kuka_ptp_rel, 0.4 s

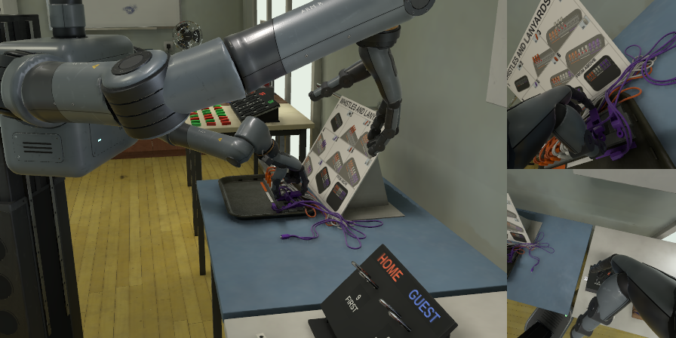R joints 80 49 -44 57 -88 107 -152, 589 -138 385, -62 24 -74, 78 15 -61, 96, tips 17 -13 122, 29 106 123, 6 107 125, -18 107 121. L joints -19 53 -12 124 2 -75 66, 434 424 49, -3 17 -98, -83 -55 -7, 38, tips 17 -9 123, 27 -83 125, 6 -44 69, -13 -41 61. Torso joints 656. Base. Camera 597 -975 558, -18 94 -30, 98 18 -1

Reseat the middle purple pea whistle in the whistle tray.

L: PTP_REL {A1 -7.22, A2 0.82, A3 8.08, A4 0.20, A5 11.14, A6 16.22, A7 -5.74}
L: GRIP(22.8)
